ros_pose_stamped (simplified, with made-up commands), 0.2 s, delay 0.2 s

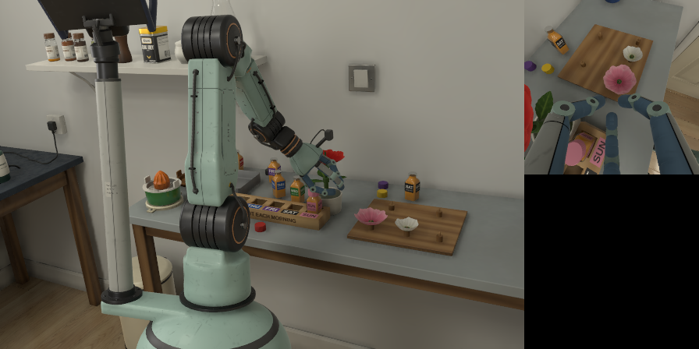R 333 -191 133, 17 -67 -72, -92 15 -36, 22, tips 0 -19 147, 17 10 146, -16 10 147. Base. Camera -973 -440 702, 88 31 -37, 30 -95 -7
pose: {position: {x: 0.3328, y: -0.1913, z: 0.1333}, orientation: {x: 0.550, y: -0.746, z: 0.346, w: 0.143}}
gripper: {position: 0.0223}
thumb: {thumb_x: 0.0000, thumb_y: -0.0192, thumb_z: 0.1465}
index: {index_x: 0.0168, index_y: 0.0095, index_z: 0.1463}
middle: {middle_x: -0.0163, middle_y: 0.0096, middle_z: 0.1466}
base: {forward: 0.0000, left: 0.0000, turn_left: 0.000}

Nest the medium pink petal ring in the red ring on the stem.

pose: {position: {x: 0.3281, y: -0.2132, z: 0.0964}, orientation: {x: 0.524, y: -0.772, z: 0.323, w: 0.158}}
gripper: {position: 0.0225}
thumb: {thumb_x: 0.0000, thumb_y: -0.0201, thumb_z: 0.1467}
index: {index_x: 0.0173, index_y: 0.0101, index_z: 0.1466}
middle: {middle_x: -0.0163, middle_y: 0.0098, middle_z: 0.1466}
base: {forward: -0.0001, left: -0.0002, turn_left: 0.000}
